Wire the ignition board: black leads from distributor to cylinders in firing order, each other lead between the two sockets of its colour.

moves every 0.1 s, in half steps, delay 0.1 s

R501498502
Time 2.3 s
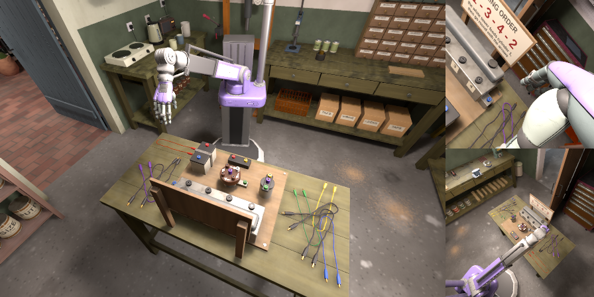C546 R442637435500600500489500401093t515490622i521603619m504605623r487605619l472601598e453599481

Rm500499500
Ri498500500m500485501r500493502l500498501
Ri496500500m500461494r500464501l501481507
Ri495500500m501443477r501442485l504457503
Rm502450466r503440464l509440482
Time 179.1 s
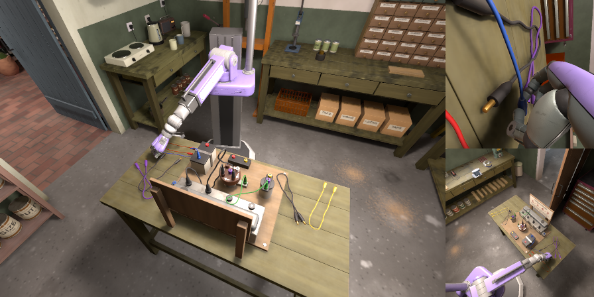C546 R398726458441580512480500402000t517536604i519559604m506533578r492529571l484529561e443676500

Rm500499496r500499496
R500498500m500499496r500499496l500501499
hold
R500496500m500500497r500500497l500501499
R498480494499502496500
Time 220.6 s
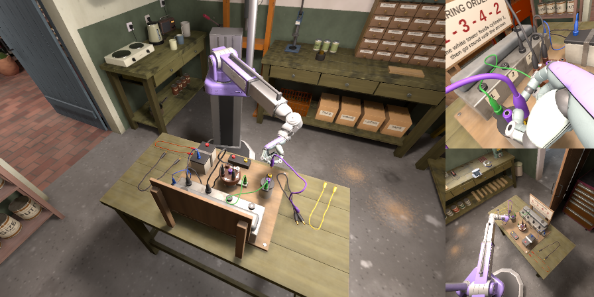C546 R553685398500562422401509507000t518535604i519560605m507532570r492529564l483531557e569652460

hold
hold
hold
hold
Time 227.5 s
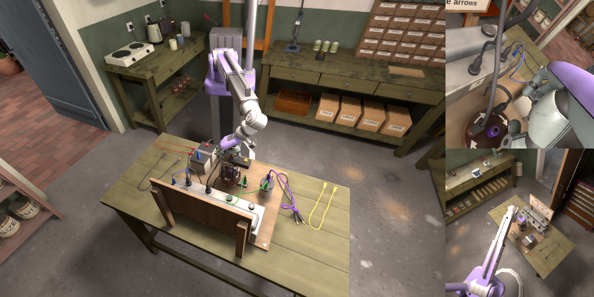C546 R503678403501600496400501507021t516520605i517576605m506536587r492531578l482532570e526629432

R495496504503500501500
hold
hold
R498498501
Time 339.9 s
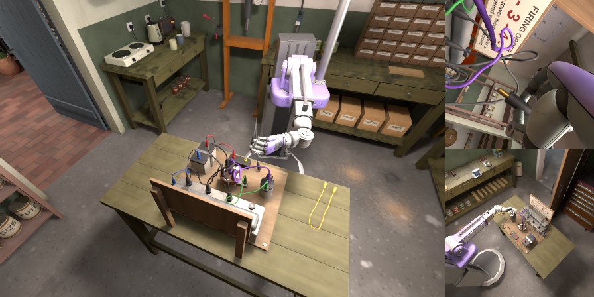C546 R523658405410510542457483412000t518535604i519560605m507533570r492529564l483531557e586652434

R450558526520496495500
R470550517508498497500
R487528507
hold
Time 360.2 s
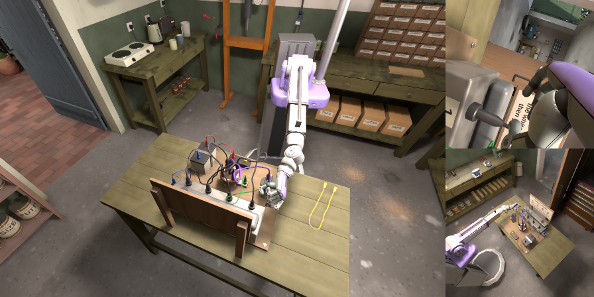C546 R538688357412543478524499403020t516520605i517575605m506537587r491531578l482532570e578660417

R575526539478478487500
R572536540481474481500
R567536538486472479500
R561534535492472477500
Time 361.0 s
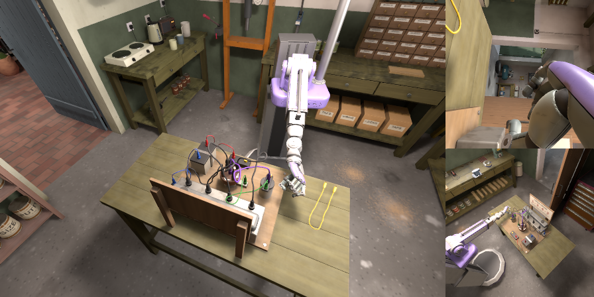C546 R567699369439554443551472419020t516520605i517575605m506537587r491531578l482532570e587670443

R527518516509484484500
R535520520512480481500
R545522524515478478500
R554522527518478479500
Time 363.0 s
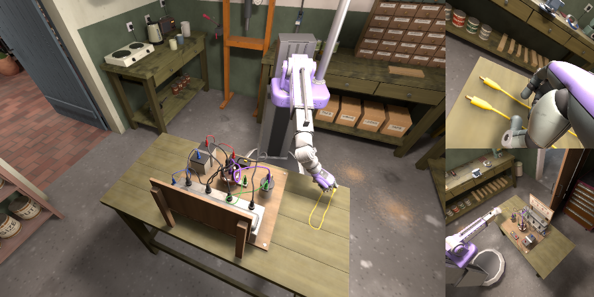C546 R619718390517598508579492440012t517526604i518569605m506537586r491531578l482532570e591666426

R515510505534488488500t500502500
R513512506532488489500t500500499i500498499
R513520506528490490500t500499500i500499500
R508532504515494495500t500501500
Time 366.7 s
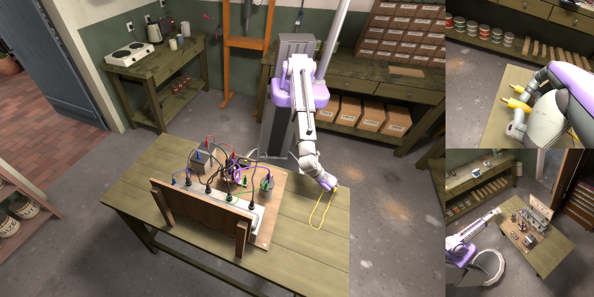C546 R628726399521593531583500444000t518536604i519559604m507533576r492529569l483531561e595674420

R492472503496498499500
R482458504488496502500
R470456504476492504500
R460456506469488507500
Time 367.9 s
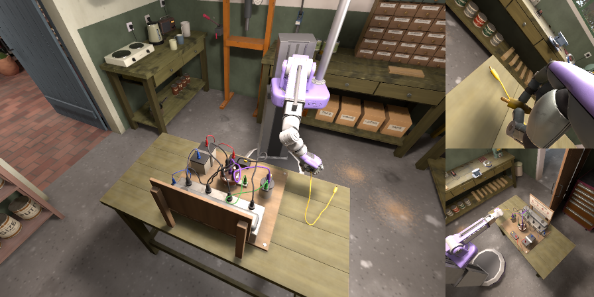C546 R599701398507597477594485468000t518536604i519559604m507533576r492529569l483531561e577654438

R426458501465488510500t500503498i501495497m500500498r500500497l501500499
R426460501467490508500t500504498i501494497m500500497r500500496l501500498
R426460501467490508500i501493496m500500496l501500498
R428460500465488510500t500505497r500500496
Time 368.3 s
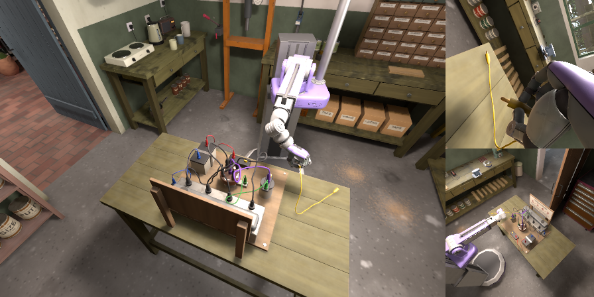C546 R581690397504587450597485481000t518536604i519559604m507533573r492529566l483531558e562648446

R428462500465488510500m500500498l500500499
R430464500467490508500
R432464501467490508500m500500499
R437466501465488508500
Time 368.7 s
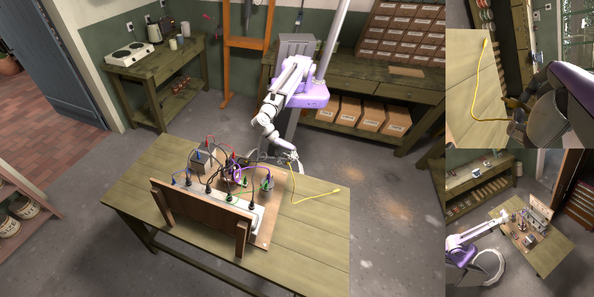C546 R568683396504574433599487492000t518536604i519559604m507533571r492529564l483531557e553646450

R443470501465490508500t500504497l501500500
R451476500465490508500
R460480500465490508500t500503498i501495497
R470488500465490508500t500501499i501496498m500500501r499500500l501500502
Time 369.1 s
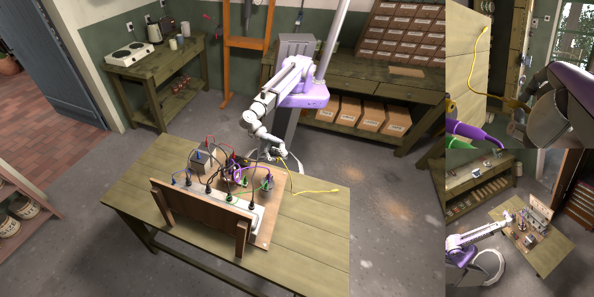C546 R556676396507553416600493503000t518536604i519559604m507533570r493529564l483531557e541646454

R481496500466490506500m500500503r499500501l501500503
R490512497473492503500m500500504r499500502l501500504
R497530491486496503500m500500504r500501502l501500504
R500532489
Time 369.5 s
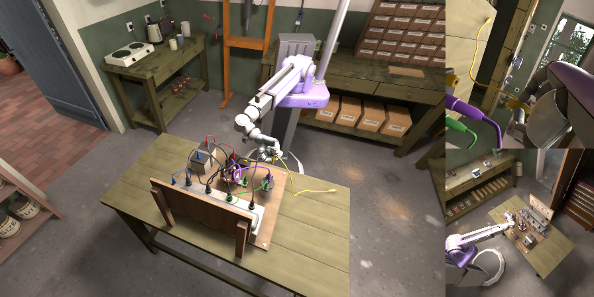C546 R552677395511534407599498511000t518536604i519559604m507533574r492529567l483531559e536652456

R502518493
hold
hold
hold
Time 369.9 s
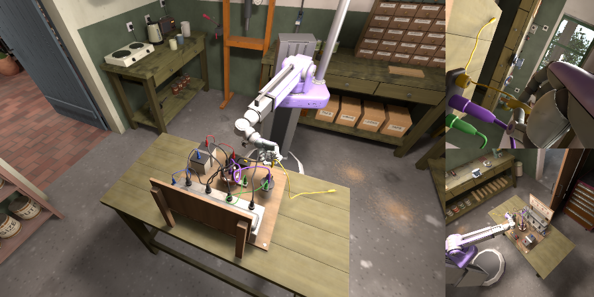C546 R553680393511534407599499511000t518536604i519559604m507533575r492530568l483530561e536656455

hold
hold
hold
hold
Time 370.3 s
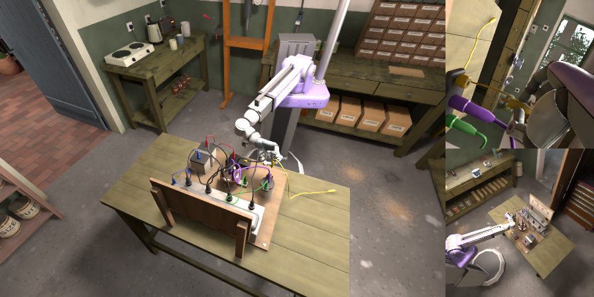C546 R553680393511534407599499511000t518536604i519559604m507533575r492530568l483530561e536656455

R501520502
R500542500502500499500
R500552500
R501548502503500501500
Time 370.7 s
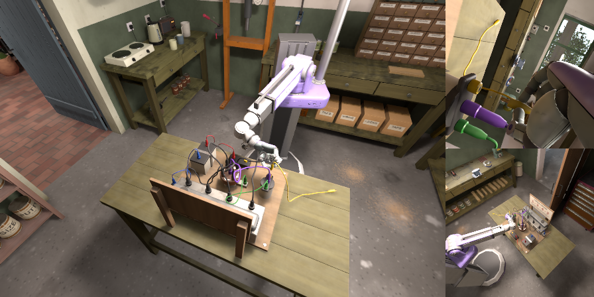C546 R553686393511535407599498511000t518536604i519559604m507533575r492530568l483530561e536660455

R501534502
R501518502
R498508501
R498506501
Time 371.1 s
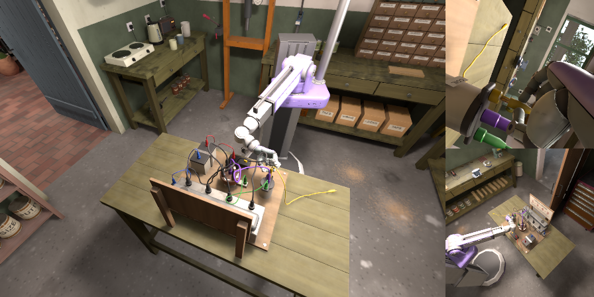C546 R553693393510535407599499511000t518536604i519559604m507533575r492530568l483530561e536666454

R501504502
R501502502
hold
Rt501502498i501495497m500500499r499500498l501501500
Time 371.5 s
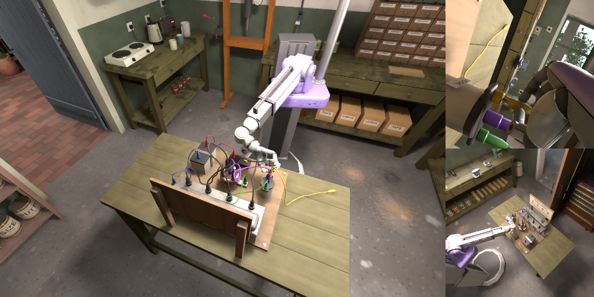C546 R553694393510536407599499511000t518536604i519559604m507533575r492530568l483530561e535667454

Rt501504497i501493496
R500504500t501509495i502489493
R499506498t502514491i503484489m500500498r500500497l500500499
R499510498t503515491m500500497r500500496
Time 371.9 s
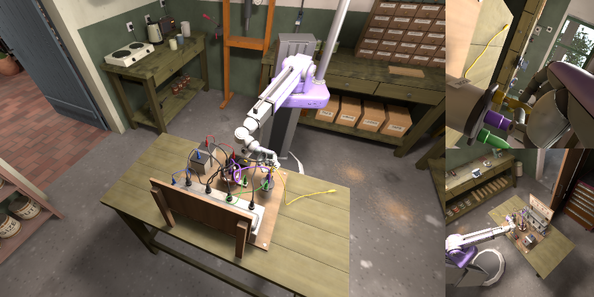C546 R552694393510536407599499511000t517536603i519559604m507533574r492530567l483531560e535667454

R500514500t503516490i504484489m500500497l501500498
R498514501i503485490r500499497
R497516499m500500498
R499520496
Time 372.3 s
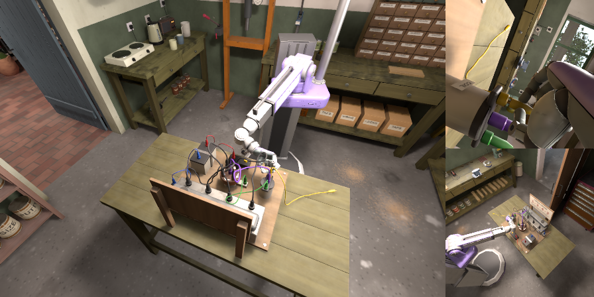C546 R552696393510536407599499511000t516537604i519558603m507533571r492529564l483531557e535669454

R499518496
R499516498
hold
hold
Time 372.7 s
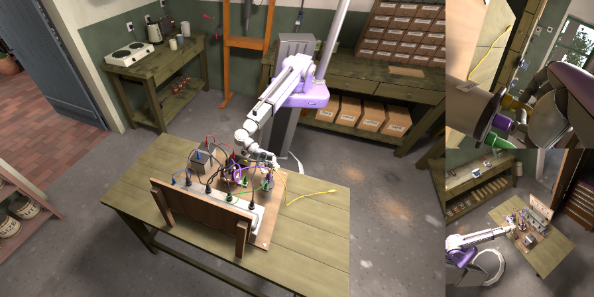C546 R552697393510536407599499511000t515537604i519558603m507533570r492529564l483531557e535670454

R499512496500500500500
R499510496
R499502498
R499494498t504512494i503488493
R499494498t501504498i501496498l501500500
Rt498500499i500501500r500501500l500500501
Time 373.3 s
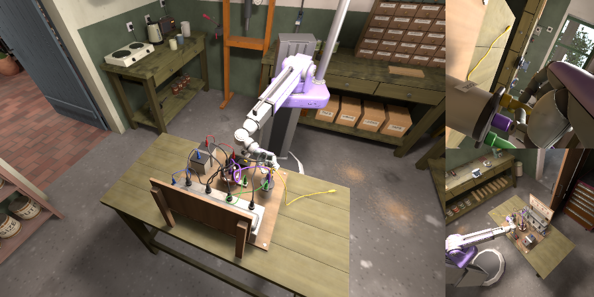C546 R552696393510536407599499511000t516537604i519558603m507533570r492529564l483531557e535669454

Rt498499499r500500501l500500501
Rt499499500r500499500l500500501
Rt499499500i500501500r500500499l501500500
R500498500t499497500i499502501r500500499
Rt499493500i498507501m500500504r500500503l500500502
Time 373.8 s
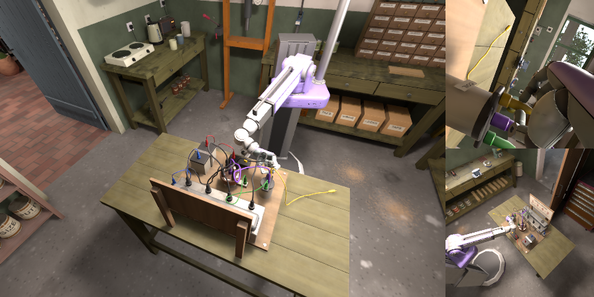C546 R552696393510536407599499511000t515535604i519560604m507533570r493529564l483531557e535669454

Rt502493501i499508501m500501505r499499506l500499506
Rt502497500i499505501m500502511r499501509l500501508
R499496504t502499500m500501506l500501505
R497488522t501497499i500503500l500501503
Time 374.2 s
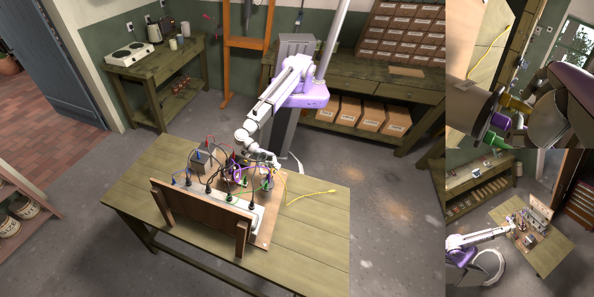C546 R552696393510536407599499511008t516528605i518568605m507534578r492529572l482531564e535669454

R497480539502502499500t500493501i499506500m499501506r500501503l500501502
R501478540511508494500t500493501i499507500r500502504l500501506
R506484530519514487500
R510492516524518483500m500501503
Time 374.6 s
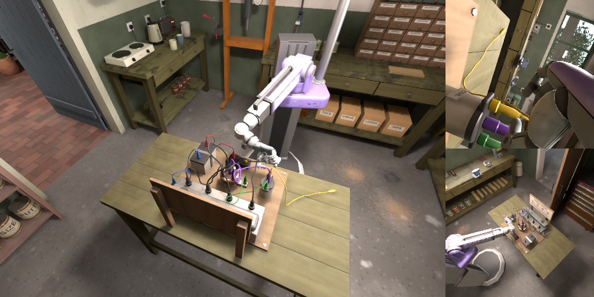C546 R552693400508540409600495506018t517521605i517574605m506535584r492531577l482532568e536666460

R513496506526518482500m500501502
R515498501524520483500
R515502501523522481500
R520504501525520480500
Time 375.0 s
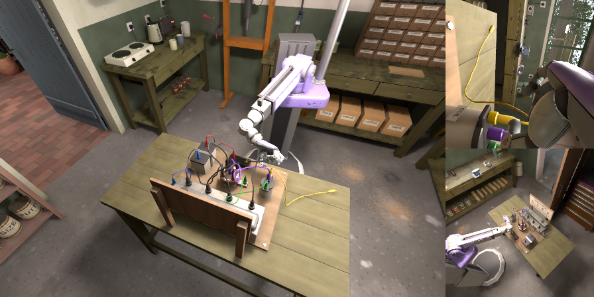C546 R555693402501556417598482489020t517521605i517576605m506536586r492532578l482532570e541662463

R525504498525520480500m500501500
R532506495525520480500
R537508495523520481500
R542510493523520481500
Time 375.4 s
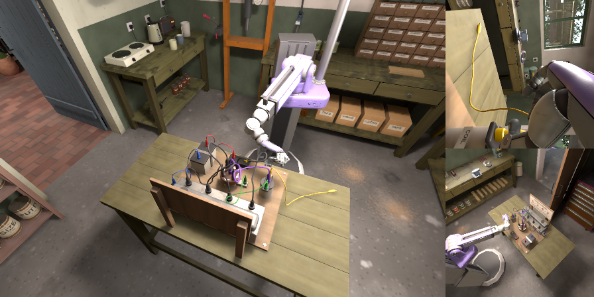C546 R561695401499571429591472471021t517521605i517576605m506536586r492532578l482532570e548660462

R548510491525520480500
R554512489525520480500
R557514488525520480500
R559516487525520480500
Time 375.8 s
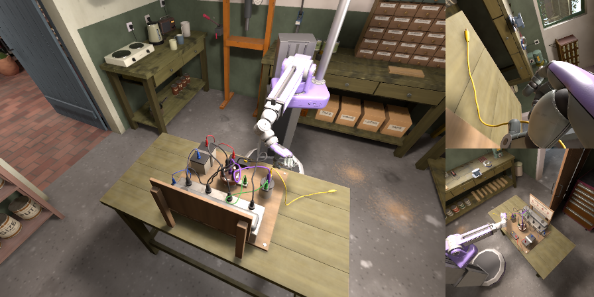C546 R571698399500583444581467451021t517520605i517576605m506536586r492532578l482532570e558659460

R561516487523520481500
R565518485523518481500
R567520485524518479500
R567520485524520479500
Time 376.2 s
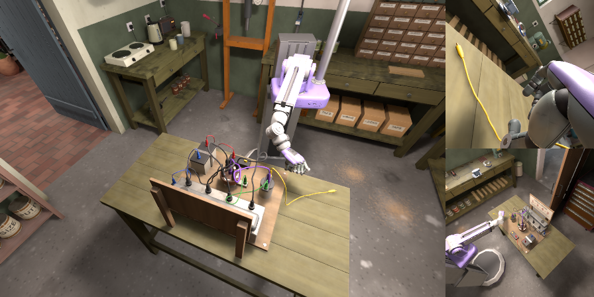C546 R585703397506591460567467434021t517520605i517576605m506536586r492532578l482532570e570660456

R569520486525520480500
R569522486523518481500
R569524486524518479500t500502499i500498500
R567524485524520479500t500505499i500495500
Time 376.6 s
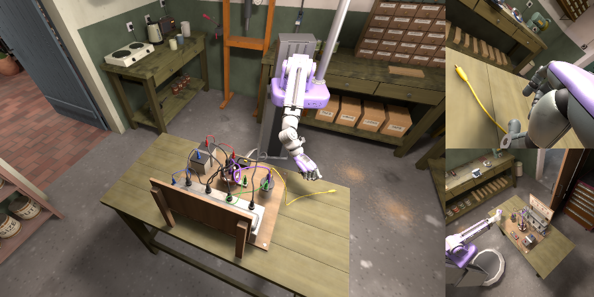C546 R601708394515596476552471419021t517521605i517576605m506536586r492532578l482532570e581662451

R559524487524520479500
R555524489524518479500t501504500i501495500
R549522489525518480500i501495500
R543522491526520482500t500502500
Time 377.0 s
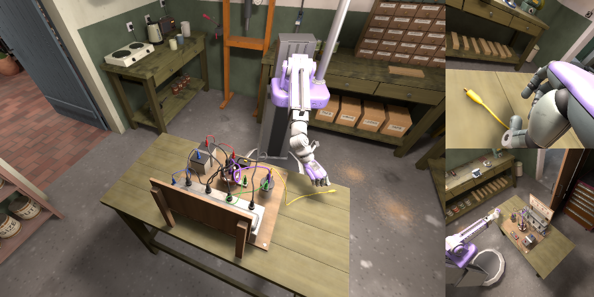C546 R614714391528596491536481408013t517526604i517570605m506536586r492532578l482532570e591665445

R540524492526520482500t500502500i500497500
R538528493526520482500t500500499i500499500
R531532493522518484500t500502498i500496498m500499499r500499498l500500499
R522540496516512490500t500500499i500499500m500500501r499500500l500500501
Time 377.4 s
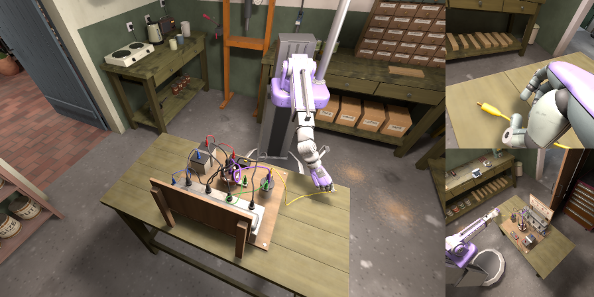C546 R624720390540592504520496402009t518527604i518567605m506536586r492532578l482532570e597669439

R511544500i500499499m500500501
R503528501t500501501i500501501
R498506501t500501501i500501500
hold
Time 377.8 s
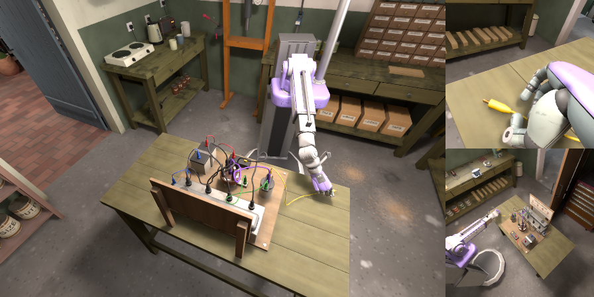C546 R626727389543590507516500401007t518529604i518566605m506536587r491532579l482532571e599675436

R499498503
R503500503
R519508506500502500500
R534516507499502503500
R534528507499502504500
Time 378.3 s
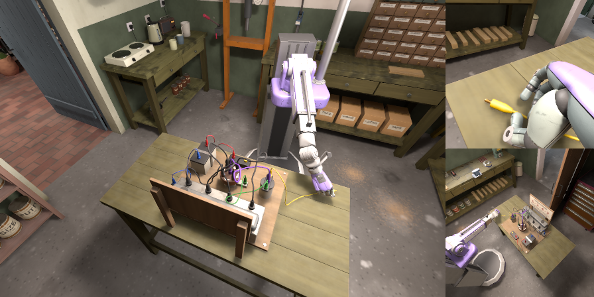C546 R628728390543590507516500401007t518529604i518566605m506536587r491532579l482532571e601676437

R524532506499502503500
R512522504
hold
hold
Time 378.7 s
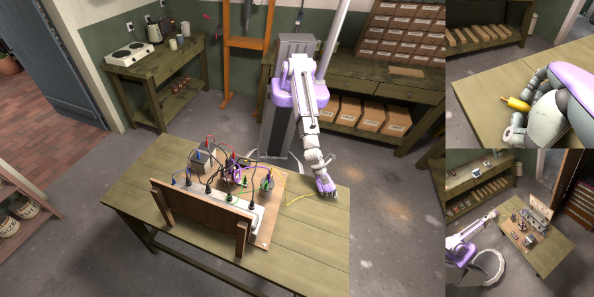C546 R633733391541591506514500401007t518529604i518566604m506536587r491532579l482532571e606680438

Rt500503501i500498501
Rt500505501i500496501
R501504502i500496500
Ri500496500
Rt499502500i500496499
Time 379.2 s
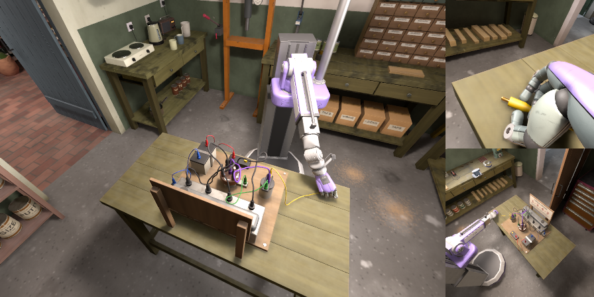C546 R633733391541591506514500401002t518533604i518563604m506536587r491532579l482532571e606680438

Ri500496499
Ri500500501
Rt499500500i500499500m500500499r500499498l501501499
Rt500502499i501497499m500499496r501499496l501500497
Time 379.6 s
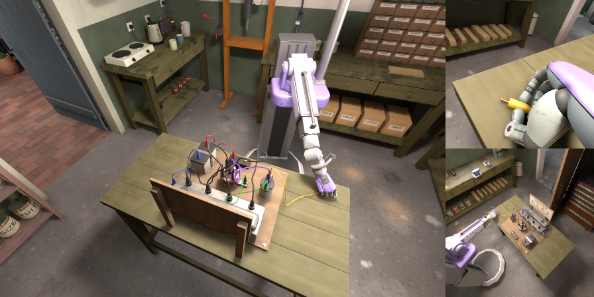C546 R634733391541591506514500401000t518534603i519560604m506536587r491532579l482532571e607680438

Rt500504498i501495497m500498496l502499496
R500494500m500498496r500499496l502499496
R498478501t500505498i501494497m500498496r500499496l502500496
R498464501500500500500t500504498i501495498m500498496r500499496l501499496
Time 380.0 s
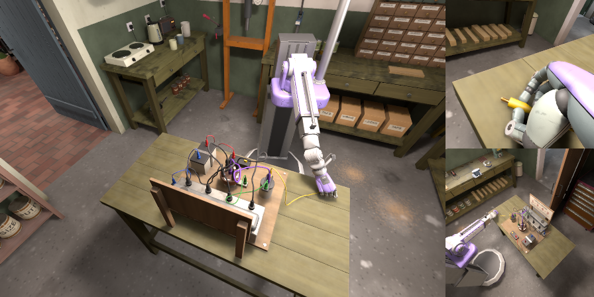C546 R634733391541591506514500401000t519535603i519559603m506534583r492531575l483531566e607680438

R496462501t499502499i500497499m500499496r500499496l501499496
R498470501t499501499m500499496r500499496
R498484501r500499496l500501499
Rm500500497
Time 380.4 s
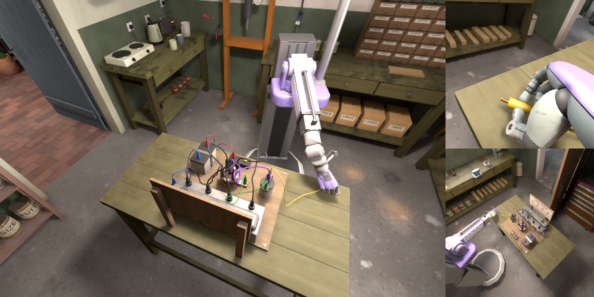C546 R633726391540591506514500401000t518536604i519559604m506533578r492529571l484530561e606674439

Rm500501499r500500497
hold
R496490506501500502500
R487476511501498504500
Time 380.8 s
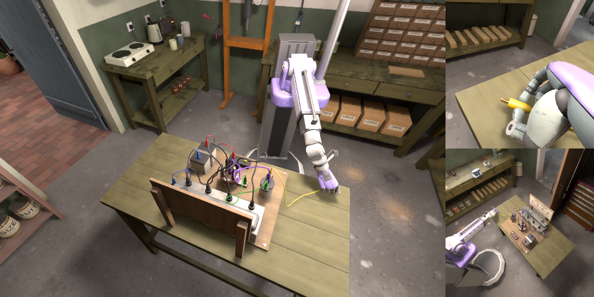C546 R633726391540591506514500401000t518536604i519559604m507533576r492529569l483531561e606674439

R469476526503492508500
R442492546505486513500
R422502555503480516500
R412504557501476515500t500502499
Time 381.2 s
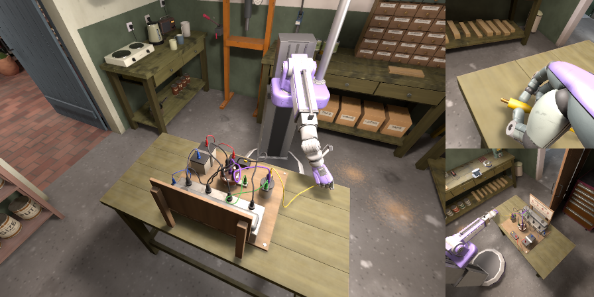C546 R622723399531594511524504403000t518536604i519559604m507533576r492529568l483531561e599669444

R406504553498474511500t500503498i501495498m500500499r500500498
R406504551494472508500m500499497r500500497l501500499
R403502549491470505500t500504497i501494497m500499496r500500496l501500498
R402502548488470502500t500505497m500499496
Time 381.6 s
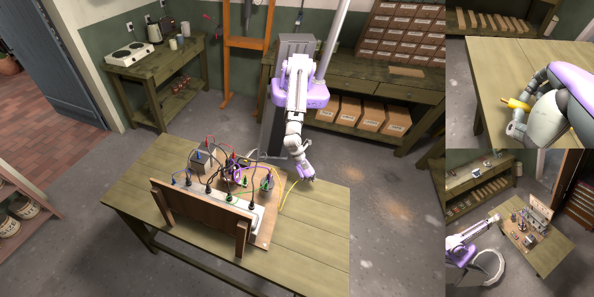C546 R604724409523596513540502408000t518536604i519559604m507533574r492529567l483531560e586669449

R400500548485470501500i501494497r500500496l500500499
R404498547481470500500m500500498l500500499
R409494543477470502500
R415490541474472505500
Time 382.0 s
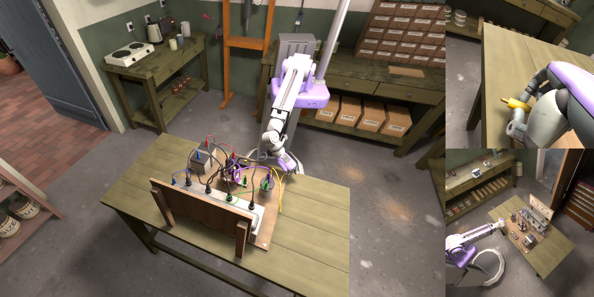C546 R583724419521598505559491420000t518536604i519559604m507532571r492529564l483531557e567670457

R424488538473476508500
R431484533473478508500
R438480529472478510500
R444478526472478512500
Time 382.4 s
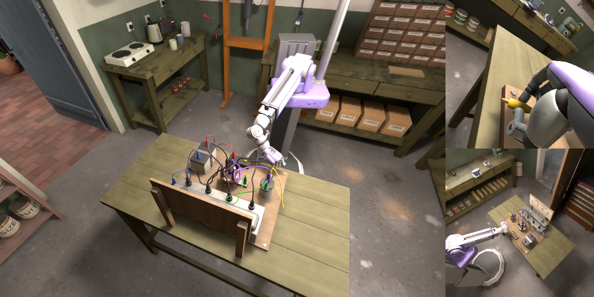C546 R567721426516598487573479435000t518536604i519559604m507532570r492529564l483531557e552670466

R449474524472480512500
R455472522471482515500
R461470520472482516500
R462470518473484518500t501504497i501495497
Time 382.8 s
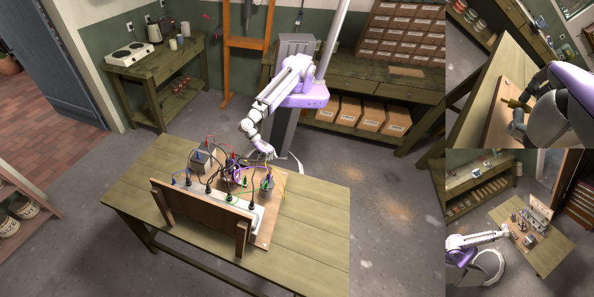C546 R556715430510594468584475452000t518536604i519559604m507532570r492529564l483531557e543668473

R461468516473484518500t501503498i501495498
R461468516472486516500i501496498
R462470513470488517500t500502498m500500502l501500502
R464470511468488518500t499501499i500497499m500500503r499500500l501500503
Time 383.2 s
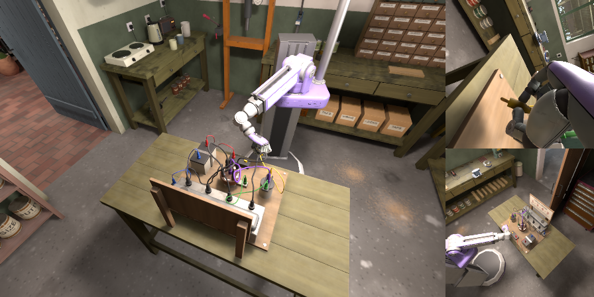C546 R547708433503586449592478467000t519536604i519559604m507532570r492529564l483531557e538664480

R465470508467490516500m500500504r499500502l501500504
R467472508469492515500t500501499m500501503
R466474506469494515500m500501503r500501501l501500503
R467472501467496516500
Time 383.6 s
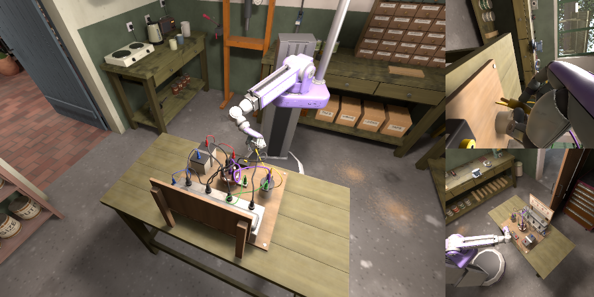C546 R540701434497571430596483479000t518536604i519560605m507533574r492529567l483531560e534662487

R468474501466498517500
R468474501466498517500
R470476498467498516500
R469480496467500516500
